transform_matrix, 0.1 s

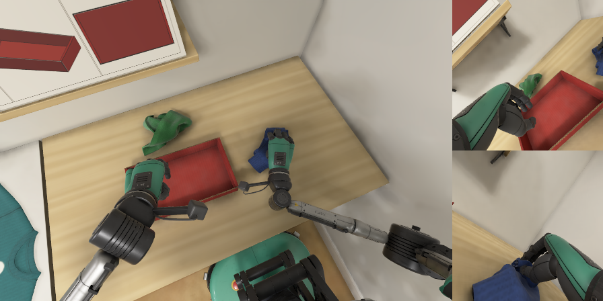R 531 -158 38, 69 -37 -62, 56 -27 78, 3, tips 15 35 125, 22 52 126, 4 53 128, -13 47 121, -28 49 109. L 467 192 178, 7 -2 -100, -97 21 -8, 18, tips 15 -30 124, 21 -63 125, 4 -63 125, -13 -64 122, -28 -66 109. Base. Camera 300 103 676, 35 -14 -93, -38 -93 0
right matrix: 0.456 0.562 0.690 0.531 0.890 -0.269 -0.369 -0.158 -0.021 0.782 -0.623 0.038; gripper: 0.003; thumb: 0.015 0.035 0.125; index: 0.022 0.052 0.126; middle: 0.004 0.053 0.128; ring: -0.013 0.047 0.121; little: -0.028 0.049 0.109
left matrix: -0.212 -0.975 0.074 0.467 -0.977 0.211 -0.017 0.192 0.001 -0.076 -0.997 0.178; gripper: 0.018; thumb: 0.015 -0.030 0.124; index: 0.021 -0.063 0.125; middle: 0.004 -0.063 0.125; ring: -0.013 -0.064 0.122; little: -0.028 -0.066 0.109
base: 0.000 0.000 0.000

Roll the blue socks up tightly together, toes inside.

right matrix: 0.472 0.557 0.684 0.526 0.882 -0.279 -0.381 -0.155 -0.021 0.782 -0.623 0.038; gripper: 0.000; thumb: 0.017 0.053 0.118; index: 0.021 0.042 0.122; middle: 0.005 0.044 0.123
left matrix: -0.212 -0.975 0.074 0.467 -0.977 0.211 -0.017 0.192 0.000 -0.076 -0.997 0.178; thumb: 0.016 -0.030 0.124; middle: 0.005 -0.064 0.125; ring: -0.013 -0.063 0.121; little: -0.028 -0.066 0.110
